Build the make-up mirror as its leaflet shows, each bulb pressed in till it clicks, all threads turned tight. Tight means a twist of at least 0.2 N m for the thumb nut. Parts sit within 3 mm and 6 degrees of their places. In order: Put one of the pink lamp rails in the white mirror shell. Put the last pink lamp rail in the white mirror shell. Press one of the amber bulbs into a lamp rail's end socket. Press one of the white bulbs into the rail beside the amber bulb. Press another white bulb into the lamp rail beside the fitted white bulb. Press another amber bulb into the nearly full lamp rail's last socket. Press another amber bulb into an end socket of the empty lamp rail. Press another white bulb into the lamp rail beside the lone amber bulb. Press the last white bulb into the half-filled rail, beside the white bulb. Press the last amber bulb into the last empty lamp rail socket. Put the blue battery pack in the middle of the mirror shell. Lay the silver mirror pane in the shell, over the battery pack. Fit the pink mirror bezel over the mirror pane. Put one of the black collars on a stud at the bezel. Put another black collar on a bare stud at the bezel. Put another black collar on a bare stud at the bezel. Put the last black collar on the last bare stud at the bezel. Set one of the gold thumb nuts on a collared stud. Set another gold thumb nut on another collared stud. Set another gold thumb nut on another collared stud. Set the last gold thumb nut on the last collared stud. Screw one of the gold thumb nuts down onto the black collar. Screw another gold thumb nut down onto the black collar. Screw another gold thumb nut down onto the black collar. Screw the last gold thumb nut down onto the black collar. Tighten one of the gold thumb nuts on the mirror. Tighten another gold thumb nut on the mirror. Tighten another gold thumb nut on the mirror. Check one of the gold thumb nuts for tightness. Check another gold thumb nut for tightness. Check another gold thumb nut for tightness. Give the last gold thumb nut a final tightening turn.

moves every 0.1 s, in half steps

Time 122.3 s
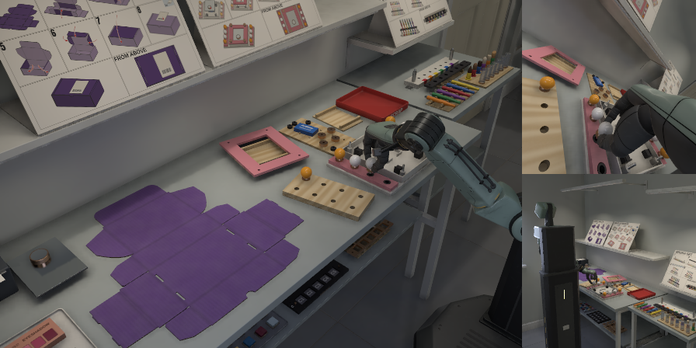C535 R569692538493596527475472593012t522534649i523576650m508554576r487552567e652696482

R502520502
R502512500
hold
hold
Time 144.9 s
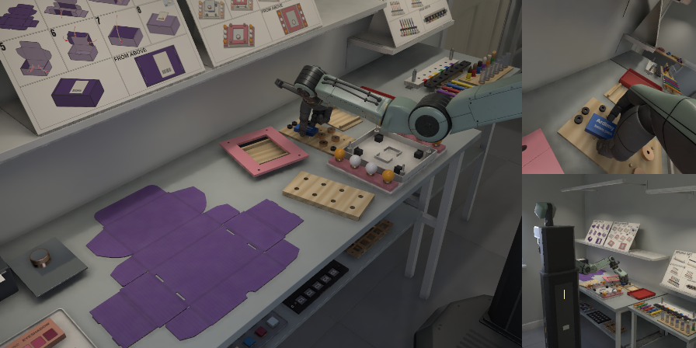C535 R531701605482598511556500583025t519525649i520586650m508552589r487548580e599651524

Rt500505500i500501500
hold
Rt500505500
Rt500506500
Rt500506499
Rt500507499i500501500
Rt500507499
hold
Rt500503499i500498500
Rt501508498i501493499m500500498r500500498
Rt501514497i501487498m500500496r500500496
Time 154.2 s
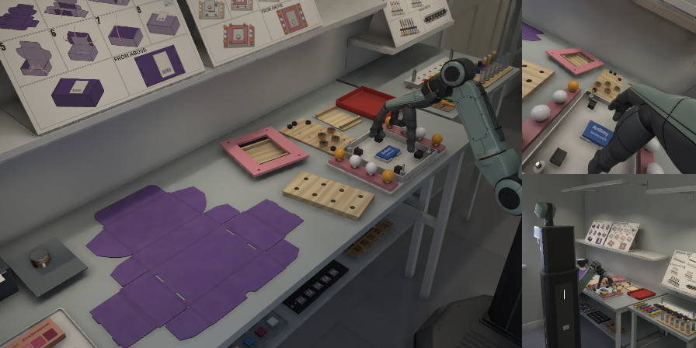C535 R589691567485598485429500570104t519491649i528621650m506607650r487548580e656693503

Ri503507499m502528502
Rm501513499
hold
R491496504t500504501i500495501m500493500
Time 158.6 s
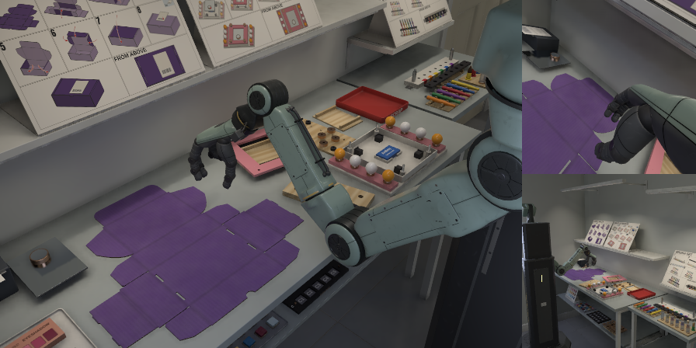C535 R462676498492599492414497552056t520518649i531593650m508594650r486548580e542674443

B564500498
B562500499
B561500499
B559500499
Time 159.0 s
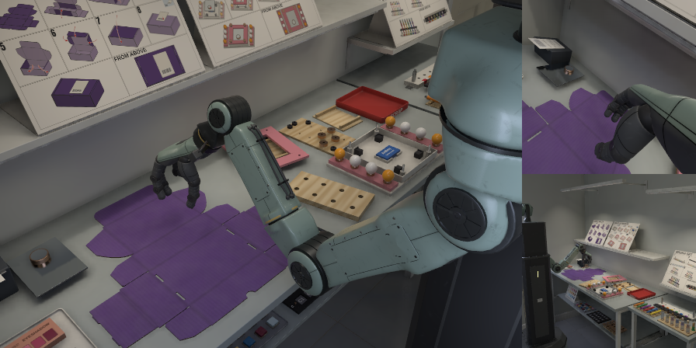C535 R443676480492599492415497552056t520518649i531593650m508594650r486548580e522674424

B557500499
B554500499
B551500499
B548500499
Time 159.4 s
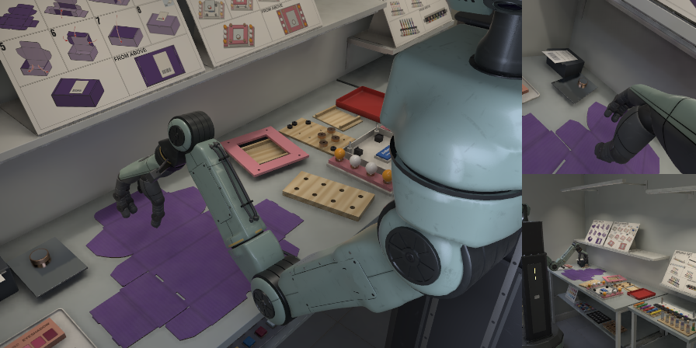C535 R426676464492599492415497552056t520518649i531593650m508594650r486548580e505674407

B544500499
B540500499
B537500499
B533500499
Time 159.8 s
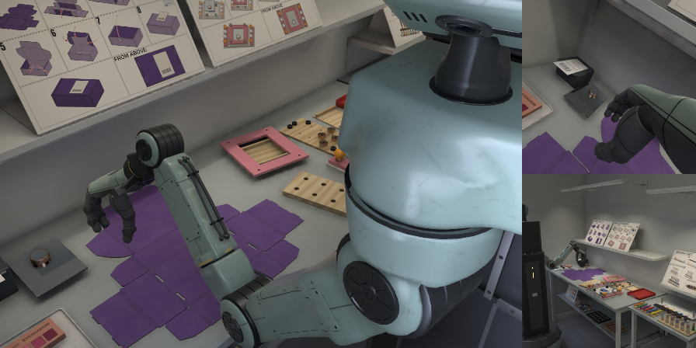C535 R414676453492599492415497552056t520518649i531593650m508594650r486548580e492674395

B529500499
B524500500
B520500500
B515500500
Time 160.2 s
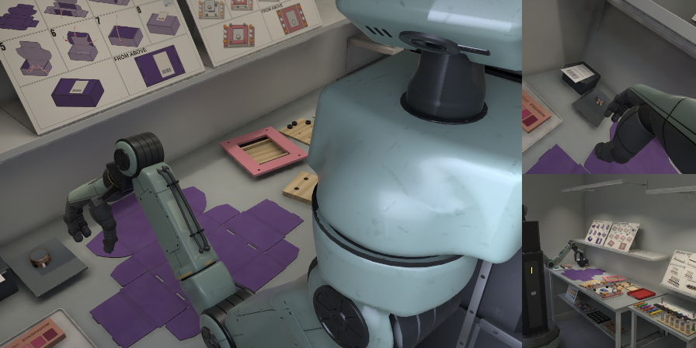C535 R407676446492599492415497552056t520518649i531593650m508594650r486548580e484674387

B511500500
B506500500
hold
hold
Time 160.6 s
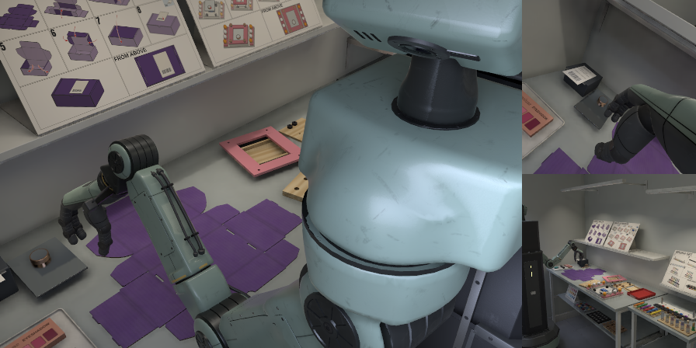C535 R405676445492599492415497553056t520518649i531593650m508594650r486548580e481674385

hold
hold
hold
R500508500e500508500
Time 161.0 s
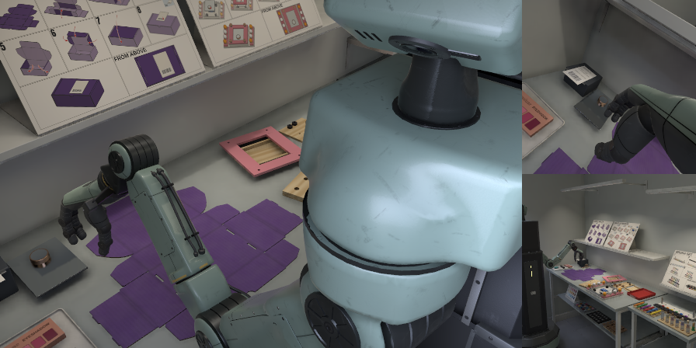C535 R405677445492599492415497553056t520518649i531593650m508594650r486548580e482674385

R500522500e500522500
R500538500e500536498
R500548500e503544496
R500548500e503544496
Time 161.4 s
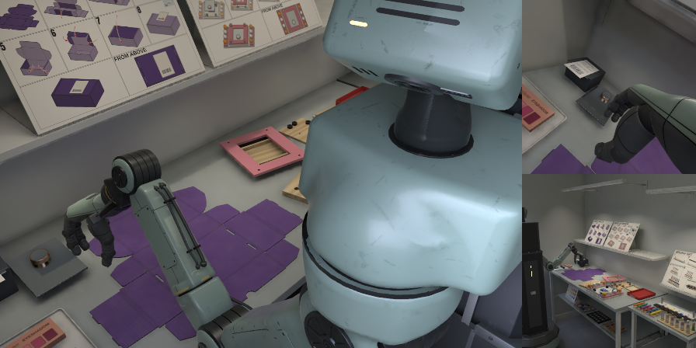C535 R405686445492599492415497552056t520518649i531593650m508594650r486548580e482681385

R500542500e500542498
R500532500e498538502
R500518498e497528506
hold
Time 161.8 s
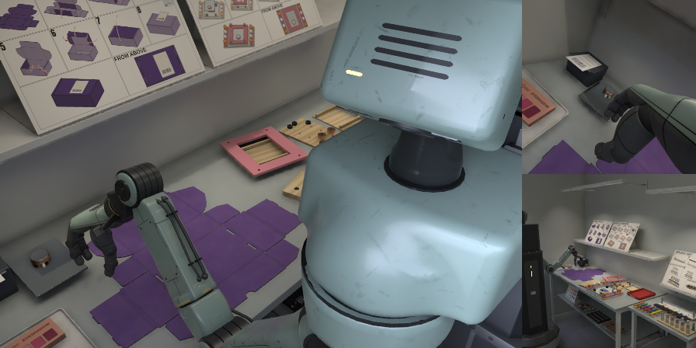C535 R405692444492599492415497553056t520518649i531593650m508594650r486548580e482689385

R502500500
R502500502
hold
R500500500
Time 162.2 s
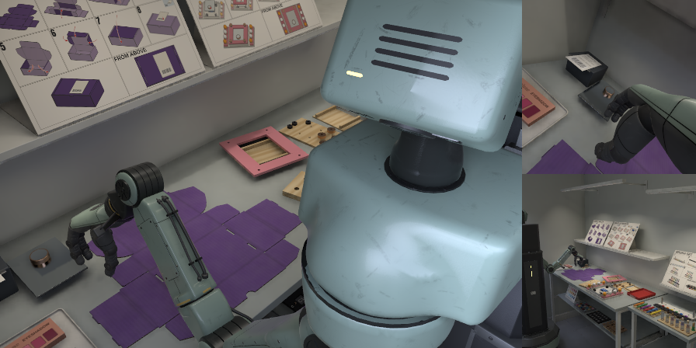C535 R406691445492599492415497553056t520518649i531593650m508594650r486548580e482689385

R496492501
R487482504500498500500
R463482511502492498500
R433492522507484497500
